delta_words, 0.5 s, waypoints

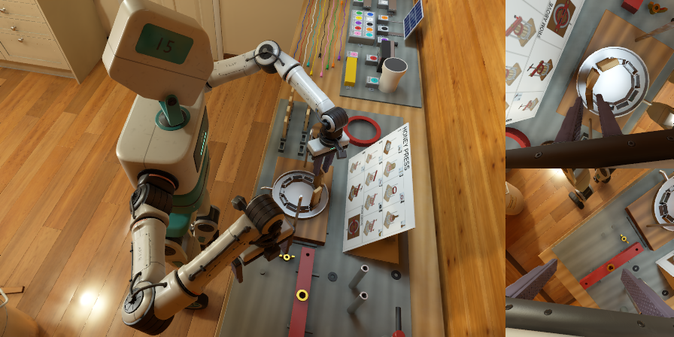R 24 859 324, 0 100 0, 84 0 54, 128. L 241 1000 715, 0 100 1, -92 0 -39, 27. Base. Camera 1178, 0 81 59, 100 0 0

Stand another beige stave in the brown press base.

R right 0 L left 52 up 18 away 51 cw 2 B500500500
